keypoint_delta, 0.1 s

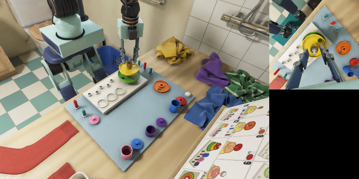R -3 477 636, 0 100 1, 97 0 26, 40. Base. Camera 634, 3 74 68, 100 -4 0

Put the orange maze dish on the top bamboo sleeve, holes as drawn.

R506457494503500492498500506 B500500500
